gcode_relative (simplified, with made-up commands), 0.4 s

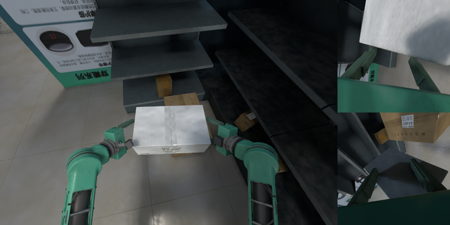R 522 -179 672, 69 41 -59, -64 -2 -77, 85. L 513 162 671, 72 -37 -59, -64 -2 -77, 85. Base. Head 0 58. Camera 268 0 1220, 53 0 -85, 0 -100 0

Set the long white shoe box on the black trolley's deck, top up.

T1 G91 G1 X0.0 Y0.0 Z0.0 A0.0 B0.0 C0.0 S84.8
T2 G91 G1 X0.0 Y0.0 Z0.0 A0.0 B0.0 C0.0 S85.0
M100 (base) -126.4 -4.5 0.3
